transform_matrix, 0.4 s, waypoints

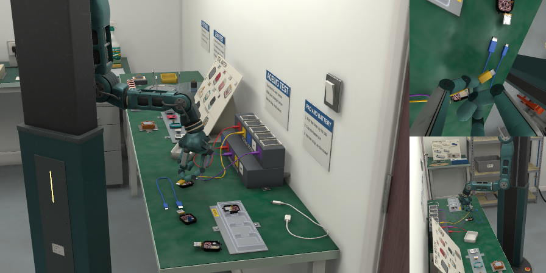R 116 -280 54, -31 14 -94, -44 85 28, 7, tips 0 -7 147, -18 -11 98, -6 3 147. Base. Camera -1230 -1051 775, 83 43 -35, 46 -89 1
matrix: -0.840 -0.445 -0.310 0.116 -0.503 0.852 0.142 -0.280 0.201 0.275 -0.940 0.054; gripper: 0.007; thumb: 0.000 -0.007 0.147; index: -0.018 -0.011 0.098; middle: -0.006 0.003 0.147
base: 0.000 0.000 0.000

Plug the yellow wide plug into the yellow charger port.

matrix: -0.554 -0.763 -0.331 0.135 -0.809 0.588 -0.003 -0.279 0.197 0.266 -0.944 0.102; gripper: 0.008; thumb: 0.000 0.004 0.139; index: -0.019 -0.011 0.099; middle: 0.009 -0.006 0.135
